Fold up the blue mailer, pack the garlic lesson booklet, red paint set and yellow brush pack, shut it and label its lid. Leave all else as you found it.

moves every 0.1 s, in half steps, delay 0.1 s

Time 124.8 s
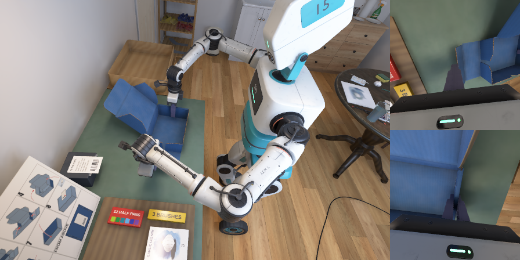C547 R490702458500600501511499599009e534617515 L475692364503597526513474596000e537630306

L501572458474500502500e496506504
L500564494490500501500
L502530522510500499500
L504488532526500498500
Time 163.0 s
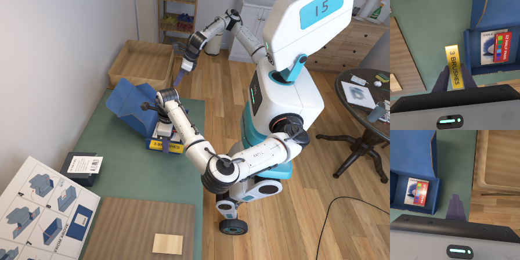C547 R489665477466594504510500599000e556599536 L486678390500600499513501599034e523618325

L494502605e466492581
L494502605
L494502605500502502500
L496502583
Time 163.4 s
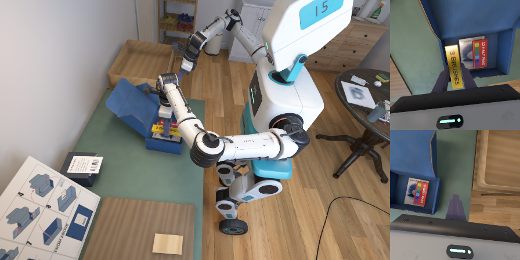C547 R490665477466594504510500599000e556599536 L485679413501600500514500599034e516617345

L499500538
hold
hold
hold
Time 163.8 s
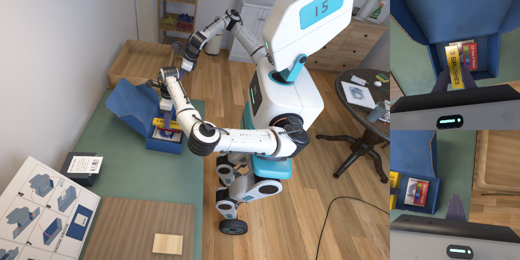C547 R490665477466594504510500599000e556599536 L485679418500600500514500599034e515617349

hold
L494538500500500498500
L490578503500500496500
L492596503e496542506
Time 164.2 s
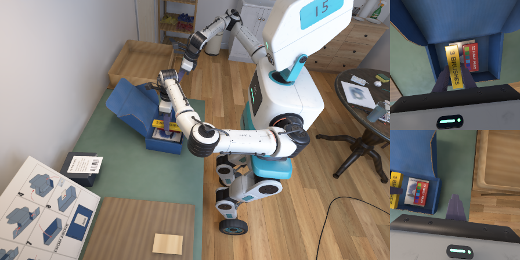C547 R490665477466594504510500599000e556599536 L484687418502600500514500599034e515622350

L496588502
L500560500
L502532500
L500514498
